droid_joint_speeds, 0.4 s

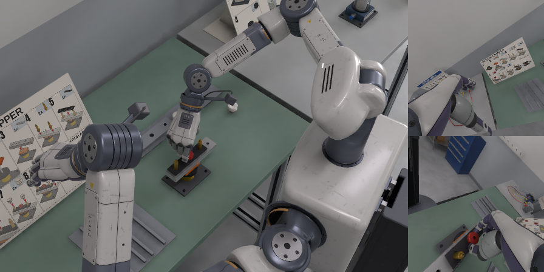R joints 92 46 -119 102 124 -43 -69, 458 -136 108, -1 -2 -100, -19 98 -1, 12, tips 14 27 124, 16 66 125, 6 44 67, -10 41 60, -21 40 54. L joints 101 65 -43 110 87 -115 40, 432 342 548, 0 0 -100, -100 0 0, 96, tips 15 12 123, 21 -106 124, 4 -106 125, -13 -107 122, -28 -104 102. Torso joints 809. Base. Camera -26 794 1435, 27 -58 -76, -87 -49 6

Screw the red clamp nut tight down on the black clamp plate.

[0.52, -0.10, -0.75, 0.37, -0.66, 0.93, 1.56, 1.00, 0.000, 0.000, 0.000, 0.000, 0.000, 0.000, 0.000, 0.000, -0.004, 0.000, 0.000, -0.004, 0.000, 0.001, -0.003, 0.00, 0.00, 0.00, 0.00, 0.00, 0.00, 0.00, 0.00, 0.000, 0.000, 0.000, 0.000, 0.000, 0.000, 0.000, 0.000, 0.000, 0.000, 0.000, 0.000, 0.000, 0.000, 0.000, 0.000, 0.000, 0.000, 0.000]
